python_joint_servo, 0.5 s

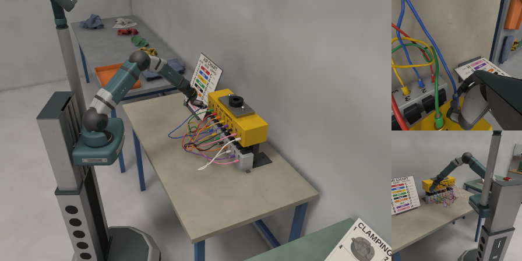R joints -45 48 88 5 -97, 572 464 1016, 82 -3 -57, -34 78 -52, 4, tips 19 33 107, 18 58 108, 6 46 62. Torso joints 749. Base. Camera 516 -1315 2060, 0 83 -56, 100 -1 -1
arm.servo_j([-0.787, 0.834, 1.534, 0.088, -1.685])
arm.gripper.move(0.004)
arm.move_thumb(0.019, 0.033, 0.107)
arm.move_index(0.018, 0.058, 0.108)
arm.move_middle(0.006, 0.046, 0.062)
torso.move(0.749)
base.move(0.000, 0.000, 0.000)

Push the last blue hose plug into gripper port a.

arm.servo_j([-0.787, 0.875, 1.413, 0.272, -1.738])
arm.gripper.move(0.000)
arm.move_thumb(0.019, 0.042, 0.102)
arm.move_index(0.020, 0.048, 0.101)
